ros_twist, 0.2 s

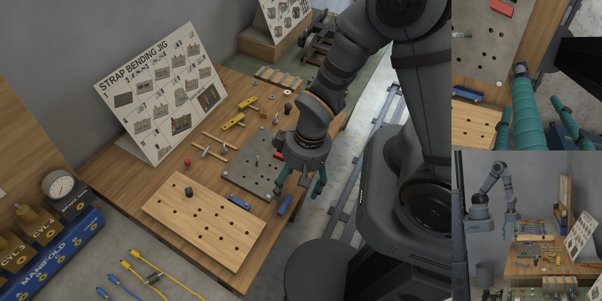R 291 42 79, 0 0 -100, -60 -80 0, 94. Base. Camera 298 487 741, 25 -58 -77, -93 -37 -2

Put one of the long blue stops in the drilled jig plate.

twist: {linear: {x: -0.057, y: 0.102, z: -0.036}, angular: {x: -0.01, y: 0.00, z: -0.33}}
gripper: {position: 0.094}
cmd_vel: {linear: {x: 0.000, y: 0.000}, angular: {z: 0.00}}
